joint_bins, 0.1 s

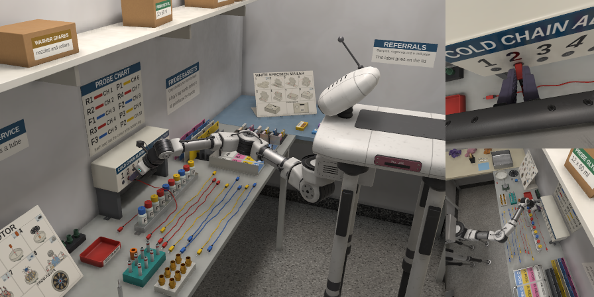R joints 26 102 -88 76 65 -67 -123, 983 128 1030, 70 0 -71, -1 -100 -1, 11. Torso joints 598. Base. Camera 18 1495 1934, 34 -84 -43, -93 -38 0

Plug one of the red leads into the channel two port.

128 128 128 128 128 128 128 53 128 128 128 128
